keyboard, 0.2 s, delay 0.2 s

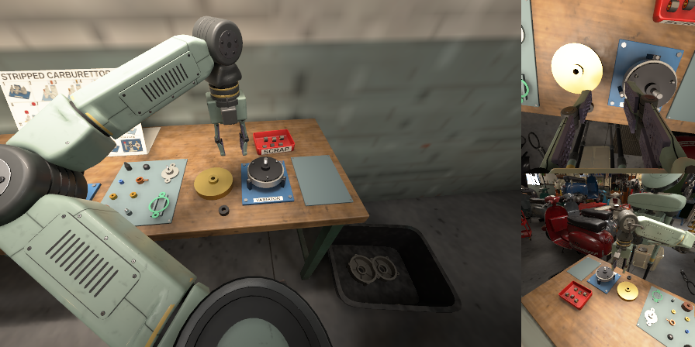R -77 329 413, 0 100 0, 97 0 25, 46. Base. Head -5 46. Camera 483, 0 72 69, 100 0 0

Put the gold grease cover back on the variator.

> a23 f36 s2 q5
